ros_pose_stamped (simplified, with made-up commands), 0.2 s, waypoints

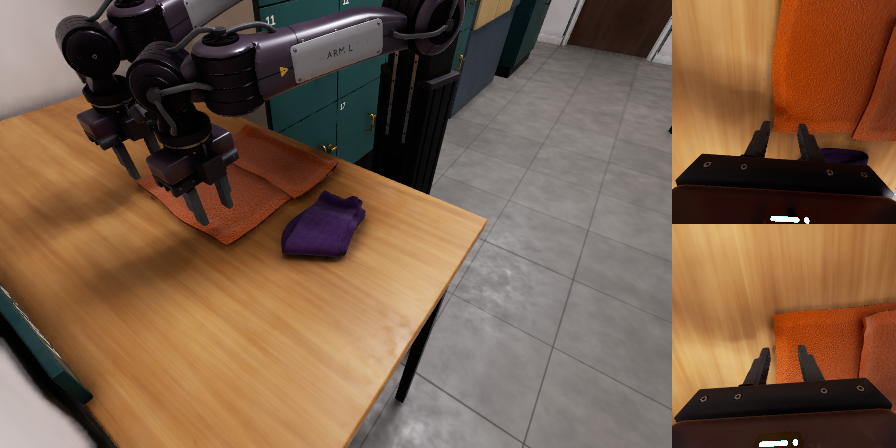R 540 -96 861, -6 -6 -100, -98 -21 7, 39. L 500 97 861, -7 -2 -100, -98 -20 7, 39. Base. Camera 636 546 1227, -49 -55 -68, -76 65 2
right_pose: {position: {x: 0.5403, y: -0.0956, z: 0.8608}, orientation: {x: 0.777, y: -0.628, z: -0.002, w: 0.043}}
right_gripper: {position: 0.0389}
left_pose: {position: {x: 0.5000, y: 0.0971, z: 0.8606}, orientation: {x: 0.775, y: -0.631, z: -0.022, w: 0.027}}
left_gripper: {position: 0.0387}
base: {forward: 0.0000, left: 0.0000, turn_left: 0.000}

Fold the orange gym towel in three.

right_pose: {position: {x: 0.5427, y: -0.0954, z: 0.8612}, orientation: {x: 0.776, y: -0.629, z: -0.002, w: 0.042}}
left_pose: {position: {x: 0.5025, y: 0.0987, z: 0.8609}, orientation: {x: 0.776, y: -0.630, z: -0.024, w: 0.028}}
